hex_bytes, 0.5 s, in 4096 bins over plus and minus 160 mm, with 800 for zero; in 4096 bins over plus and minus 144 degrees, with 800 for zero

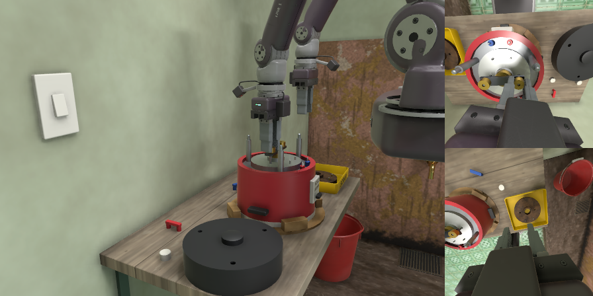R 250 158 1052, 0 100 0, 54 0 84, 36. L 113 212 818, 0 100 0, -68 0 -73, 21. Base. Camera 402, -1 25 97, 100 3 0

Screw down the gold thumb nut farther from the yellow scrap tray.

8008058018008008009D37FE7FB801800800803A4B800800800
